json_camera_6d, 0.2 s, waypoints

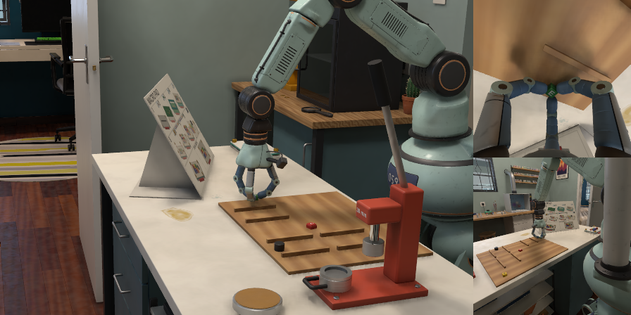R 44 106 1792, -2 96 27, -96 6 -27, 18, tips 0 -17 132, 15 8 132, -15 8 132. Base. Camera 590, 2 -96 -26
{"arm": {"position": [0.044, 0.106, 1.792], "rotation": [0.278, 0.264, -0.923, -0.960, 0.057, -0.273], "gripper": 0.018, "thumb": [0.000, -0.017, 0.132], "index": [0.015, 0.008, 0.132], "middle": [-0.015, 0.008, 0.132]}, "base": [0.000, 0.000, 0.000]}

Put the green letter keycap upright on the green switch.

{"arm": {"position": [0.044, 0.084, 1.797], "rotation": [0.278, 0.264, -0.923, -0.960, 0.058, -0.273], "gripper": 0.003, "thumb": [0.000, -0.016, 0.131], "index": [0.012, 0.006, 0.130], "middle": [-0.011, 0.007, 0.130]}, "base": [0.000, 0.000, 0.000]}
